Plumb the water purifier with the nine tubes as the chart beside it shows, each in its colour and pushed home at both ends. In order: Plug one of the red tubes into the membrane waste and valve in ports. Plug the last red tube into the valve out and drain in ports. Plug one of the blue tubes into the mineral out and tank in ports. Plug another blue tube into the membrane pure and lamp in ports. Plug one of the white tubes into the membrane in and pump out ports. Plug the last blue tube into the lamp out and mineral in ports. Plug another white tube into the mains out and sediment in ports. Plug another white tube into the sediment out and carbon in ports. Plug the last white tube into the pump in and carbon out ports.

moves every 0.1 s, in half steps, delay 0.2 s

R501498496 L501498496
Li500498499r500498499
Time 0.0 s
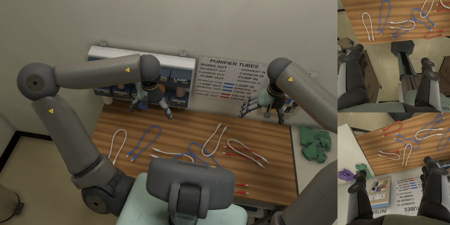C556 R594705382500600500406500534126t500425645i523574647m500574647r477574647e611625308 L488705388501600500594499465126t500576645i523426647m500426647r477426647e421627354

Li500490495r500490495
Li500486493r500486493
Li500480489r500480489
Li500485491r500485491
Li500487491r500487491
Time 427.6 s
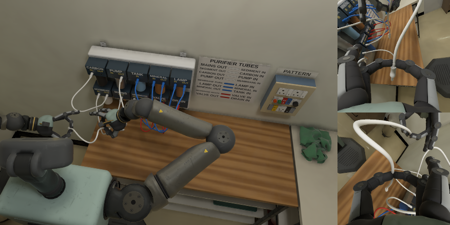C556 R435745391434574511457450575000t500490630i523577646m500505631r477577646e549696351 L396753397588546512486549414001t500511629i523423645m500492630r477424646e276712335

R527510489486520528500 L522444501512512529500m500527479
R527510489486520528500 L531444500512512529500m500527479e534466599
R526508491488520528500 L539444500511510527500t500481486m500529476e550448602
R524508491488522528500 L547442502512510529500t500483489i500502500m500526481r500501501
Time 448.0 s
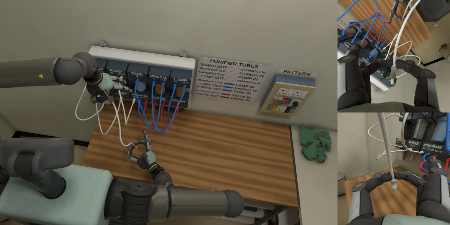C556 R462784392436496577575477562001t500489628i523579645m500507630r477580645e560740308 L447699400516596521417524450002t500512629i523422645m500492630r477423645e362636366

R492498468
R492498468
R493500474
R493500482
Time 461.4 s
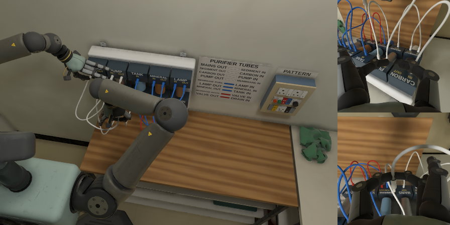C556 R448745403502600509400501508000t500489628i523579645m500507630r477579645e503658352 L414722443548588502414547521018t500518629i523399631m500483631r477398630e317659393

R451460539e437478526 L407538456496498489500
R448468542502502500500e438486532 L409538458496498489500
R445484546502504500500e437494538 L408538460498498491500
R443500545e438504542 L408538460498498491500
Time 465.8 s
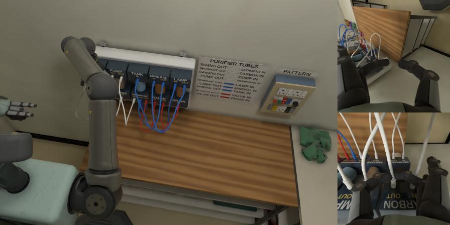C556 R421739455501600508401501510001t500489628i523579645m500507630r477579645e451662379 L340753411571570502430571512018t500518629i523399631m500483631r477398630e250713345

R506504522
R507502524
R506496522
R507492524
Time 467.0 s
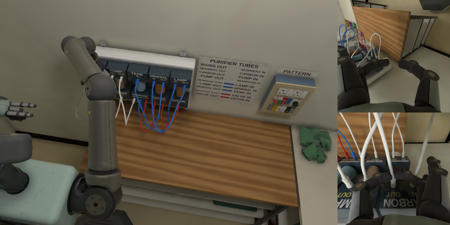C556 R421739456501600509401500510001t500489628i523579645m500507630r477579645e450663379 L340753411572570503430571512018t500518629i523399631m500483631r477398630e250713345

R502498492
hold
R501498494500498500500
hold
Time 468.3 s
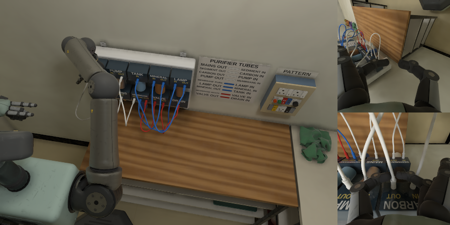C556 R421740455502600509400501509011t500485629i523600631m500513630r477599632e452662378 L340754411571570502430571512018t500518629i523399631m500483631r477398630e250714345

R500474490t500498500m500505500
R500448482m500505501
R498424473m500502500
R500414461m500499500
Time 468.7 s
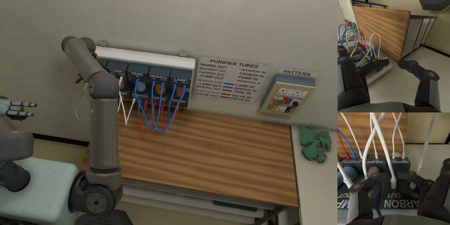C556 R421738454501600509400501509015t500483629i523602629m500516630r477603629e452661378 L340754411571570502430571512018t500518629i523399631m500483631r477398630e250714345

R514426444501502504500
R531452429502502509500
R549486420501502513500e622478454
R556510416503504517500e641498452
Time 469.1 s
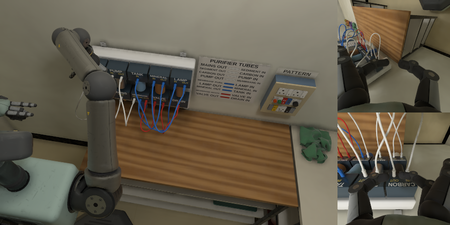C556 R421721446500600510400499510018t500482628i523602629m500517631r477603629e455652370 L340754411572570502431571512018t500518629i523399631m500483631r477398630e250714345

R557522414505504517500e643516450
R555524415505504517500e632528446
R553524415503502517500
R553524415503502517500
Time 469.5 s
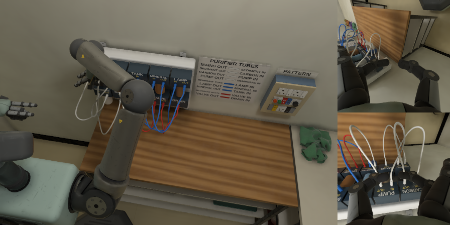C556 R432722429490599513401488512018t500482629i523602629m500517630r477603629e485650359 L341754411571570502430571512018t500518629i523399631m500483631r477398630e250713345

R555524415503504517500
R557526414503504517500
R559526414503502515500e588564412
R556524420503502515500e574566409
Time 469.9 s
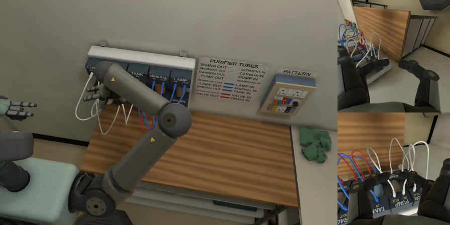C556 R443727411478596516404475513018t500481629i523602629m500517630r477603629e511660344 L340754411572570502431571512018t500518629i523399631m500483631r477398630e250713345

R542518435501502513500
R527512457500502508500
R513506478
R504502493
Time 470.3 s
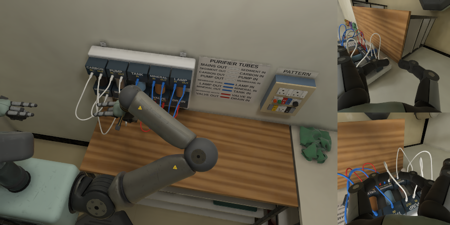C556 R454733394467592520408464514018t500481629i523602629m500517630r477603629e528675325 L341753411571570502430571512018t500518629i523399631m500483631r477398630e250713345

R500500498500500500500
hold
R501498496
hold
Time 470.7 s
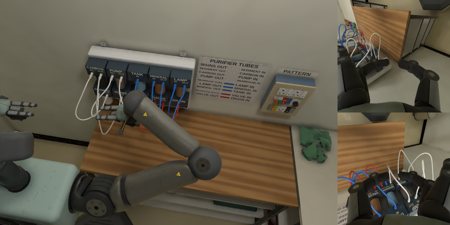C556 R456734392466592520408463515018t500481629i523602629m500517630r477603629e530678321 L340754411571570502430571512018t500518629i523399631m500483631r477398630e250713345

hold
hold
hold
hold
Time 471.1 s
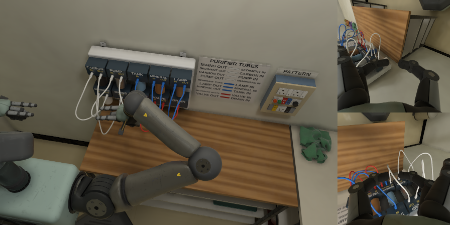C556 R456734392466592520409462515018t500481629i523602629m500517630r477603629e530678321 L340754411571570502430571512018t500518629i523399631m500483631r477398630e250713345

hold
hold
hold
hold
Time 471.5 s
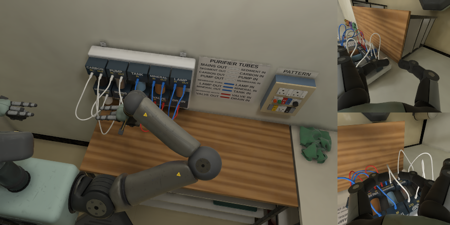C556 R456734392466592520409462515018t500481629i523602629m500517630r477603629e530678321 L340754411571570502430571512018t500518629i523399631m500483631r477398630e250713345

hold
hold
hold
hold
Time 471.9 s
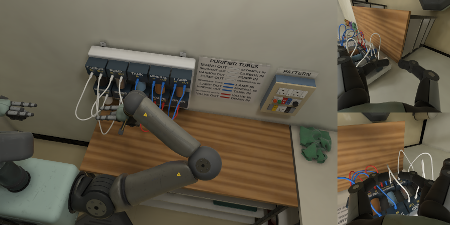C556 R456734392466592520409462515018t500481629i523602629m500517630r477603629e530678321 L340754411571570502430571512018t500518629i523399631m500483631r477398630e250713345

done
